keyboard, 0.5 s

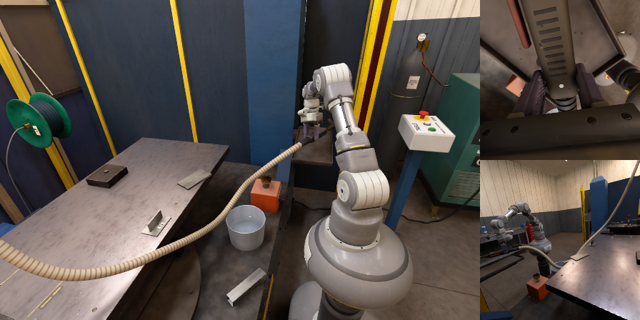R 334 563 1137, 7 99 -8, 68 -11 -72, 44. Camera 983, -3 52 86, 100 6 0

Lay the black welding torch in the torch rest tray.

> d1 f9 w1 k1 q1 x10
